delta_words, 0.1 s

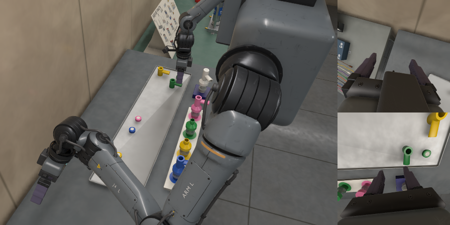R 137 896 1207, 0 100 0, 15 0 99, 53. L -286 788 491, -41 88 -25, 8 31 95, 94. Base. Camera 1010, 6 68 73, 100 -9 0

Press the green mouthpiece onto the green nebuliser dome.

R left 17 down 25 away 36 cw 1 L right 0 B500500500
